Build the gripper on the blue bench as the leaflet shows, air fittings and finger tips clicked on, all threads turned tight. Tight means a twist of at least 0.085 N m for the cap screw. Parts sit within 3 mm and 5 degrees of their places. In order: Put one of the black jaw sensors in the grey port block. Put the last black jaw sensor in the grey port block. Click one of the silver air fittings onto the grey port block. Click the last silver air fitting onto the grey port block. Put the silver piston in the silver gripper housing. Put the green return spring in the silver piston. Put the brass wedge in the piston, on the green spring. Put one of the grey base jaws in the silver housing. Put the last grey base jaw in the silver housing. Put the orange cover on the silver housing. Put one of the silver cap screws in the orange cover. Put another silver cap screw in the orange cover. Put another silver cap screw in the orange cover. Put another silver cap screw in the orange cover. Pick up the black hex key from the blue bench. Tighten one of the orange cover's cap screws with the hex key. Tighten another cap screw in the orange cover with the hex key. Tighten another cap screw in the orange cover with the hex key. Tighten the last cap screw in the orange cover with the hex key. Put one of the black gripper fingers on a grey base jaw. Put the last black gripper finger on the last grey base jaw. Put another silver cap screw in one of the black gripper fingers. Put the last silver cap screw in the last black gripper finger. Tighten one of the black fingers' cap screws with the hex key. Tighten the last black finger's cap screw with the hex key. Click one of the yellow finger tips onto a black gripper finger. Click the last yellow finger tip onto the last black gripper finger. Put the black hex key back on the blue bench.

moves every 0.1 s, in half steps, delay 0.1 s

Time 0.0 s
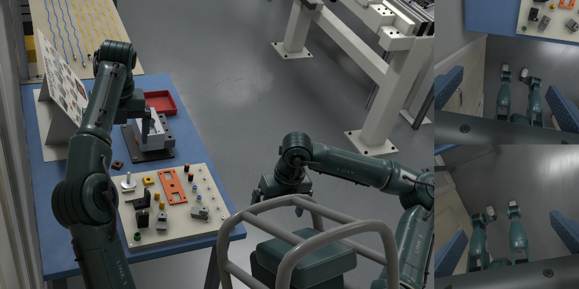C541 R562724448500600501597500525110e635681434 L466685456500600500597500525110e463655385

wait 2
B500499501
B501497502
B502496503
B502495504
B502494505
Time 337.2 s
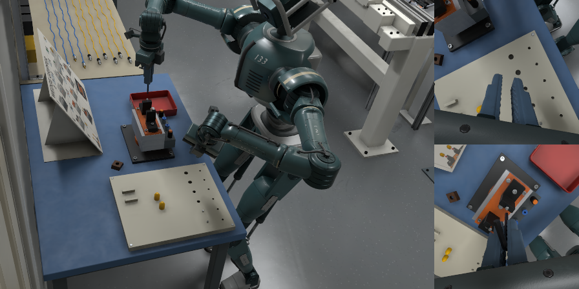C541 R469734590499600500523501597005e475694664 L514754532484588545591531473014e592709478

R491508518500388500500
R494514519500388500500
R494520519500390500500
R495538516501400502500e498522519
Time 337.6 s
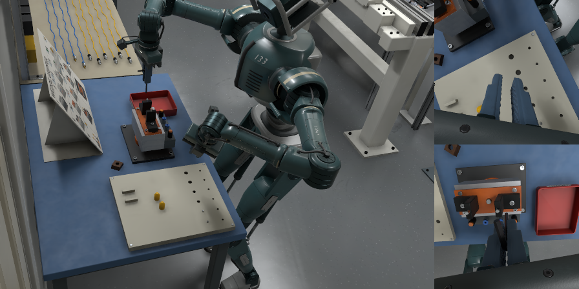C541 R468737595499600499442500581005e474699668 L514754532484588545591531473014e592709478

R495552512501416502500e498528519
R496552506500448500500e498526510
R499540503500480500500
R501522502
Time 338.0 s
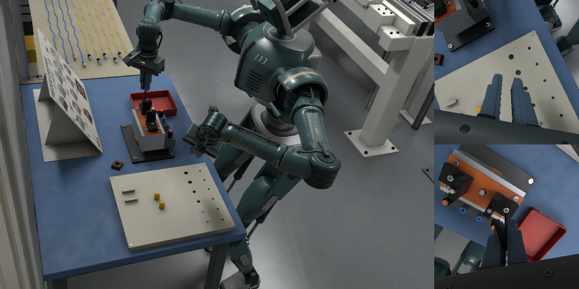C541 R467747597499600500409499542005e474704671 L513754532484588545591531473014e592709478

R500506500
hold
hold
R502500499
R501502497
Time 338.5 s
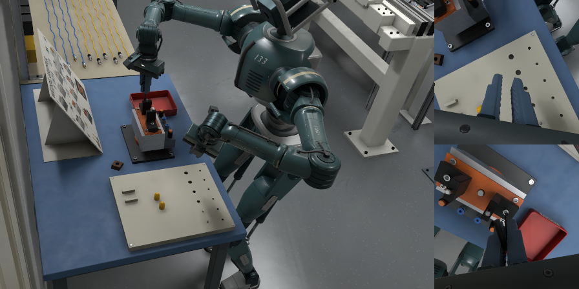C541 R467749597499600500409499542005e474706671 L514754532484588545591531473014e592709478

R501506497
R500508500
R500510500
R500512500499506498500
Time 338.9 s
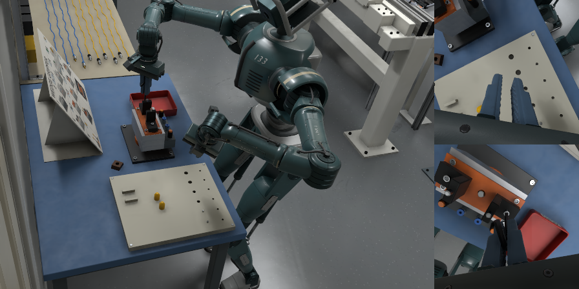C541 R467750597499600500409499542005e474706671 L514754532484588545591531473014e592709478

R500508500499546498500
R500504500500590500500
R502504499500610500500
R502504499500614500500
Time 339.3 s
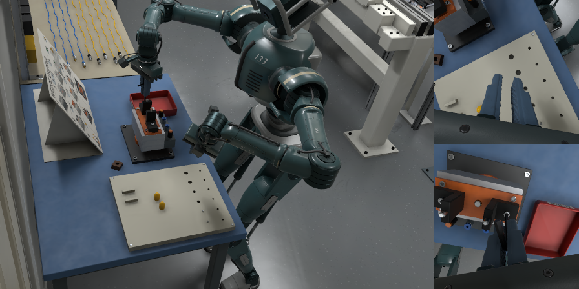C541 R467751597499600500437500578005e474707671 L514754532484588545591531473014e592709478

R500504500499614498500
R502504499499614498500
R502504499499614498500
R502504499500614500500e501490502
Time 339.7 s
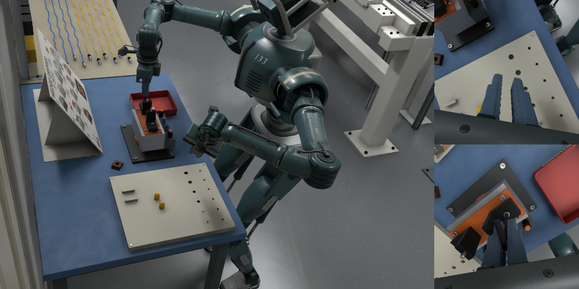C541 R467751597499600500518501598005e474706671 L514754532484588545591531473014e592709478

R502504499499614498500
R502504499499614498500
R502504499499614498500
R501504497499614498500
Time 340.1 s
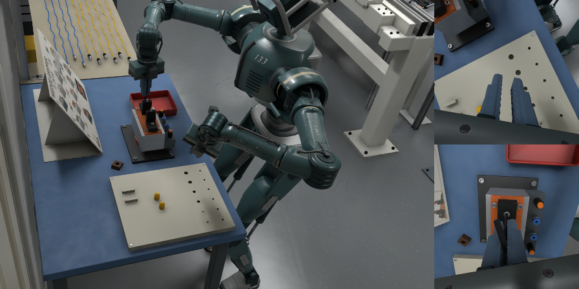C541 R467751597499600500586501550005e474705671 L514754532484588545591531473014e592709478

R501504497499614498500
R501504497500612500500
R501504497500612500500
R501504497499614498500
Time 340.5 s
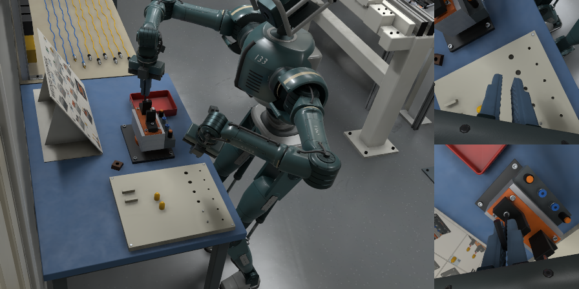C541 R467751597499600500595501468005e474704671 L514754532484588545591531473014e592709478

R501504497499614498500
R501504497500614500500
R501504497500616500500e501490502
R499504498500616500500
